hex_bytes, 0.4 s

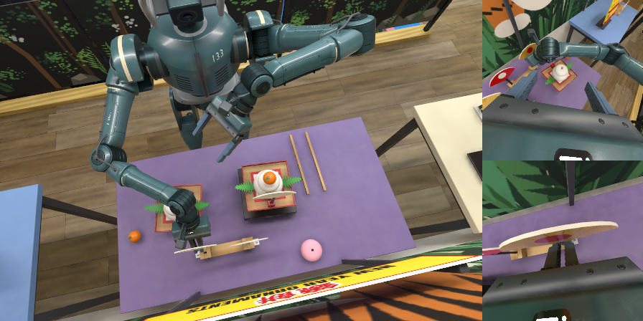R -163 887 26, 10 82 -57, -98 0 -18, 9. L -102 625 281, -60 61 -51, -65 -1 76, 92. Base. Camera 1020, -2 94 35, 100 3 0

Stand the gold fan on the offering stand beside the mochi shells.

72295F4B77728058D1EFA80080080080080080028E800800800
